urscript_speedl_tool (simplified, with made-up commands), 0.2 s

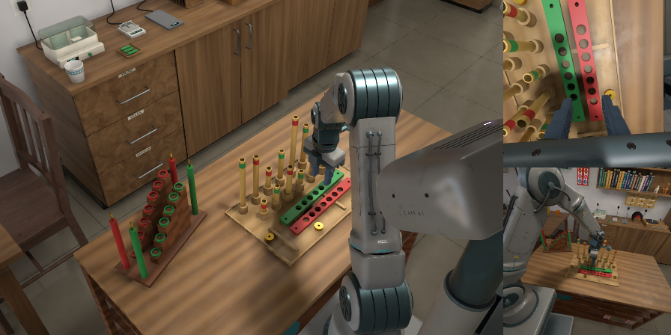R 198 958 966, 3 100 4, 65 1 -76, 37. Base. Camera 1119, 0 69 72, 100 0 0

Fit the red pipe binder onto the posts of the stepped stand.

speedl(in_tool([0.070, -0.007, 0.208, -0.02, -0.01, -0.28]), a=5)
rq_move(168)
set_base([0.000, 0.000, 0.00])
